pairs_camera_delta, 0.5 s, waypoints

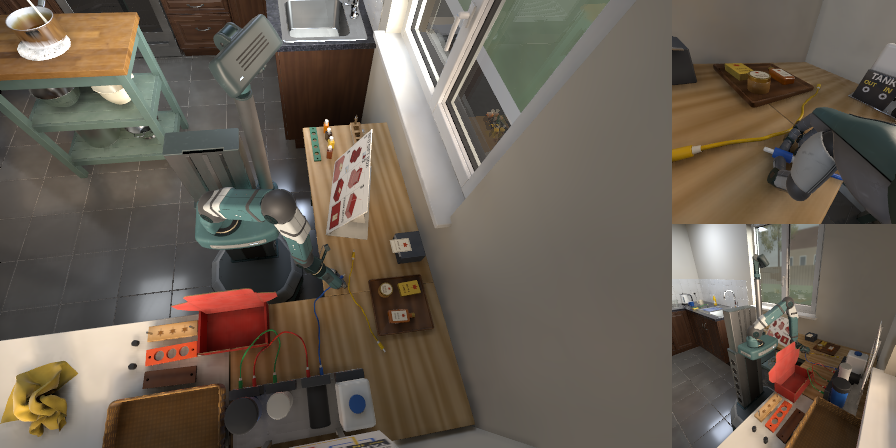R 22 239 1314, 33 16 93, 57 75 -33, 2, tips 19 32 107, 20 55 109, 7 44 68. Base. Camera 2037, 6 -44 -89

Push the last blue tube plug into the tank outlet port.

position x=+9 y=+27 z=-23 rotation rx=+7.9 ry=+6.2 rz=+10.9 grip=-2 thumb thumb_x=-1 thumb_y=+8 thumb_z=-5 index index_x=+2 index_y=-13 index_z=-8 middle middle_x=+0 middle_y=+1 middle_z=-4 | base forward=+0 left=+0 turn_left=+0.0
